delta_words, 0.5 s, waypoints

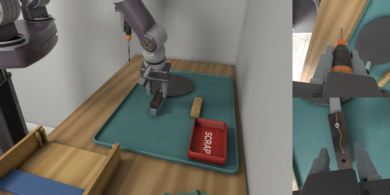R 41 375 710, 9 94 33, 96 1 -29, 46. L -78 216 988, 0 100 0, 100 0 -9, 30. Base. Camera 456, 0 49 87, 100 0 0

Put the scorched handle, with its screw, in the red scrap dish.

R right 3 down 23 away 9 tipaway 0 L right 0 tipaway 0 close 10 B500500500
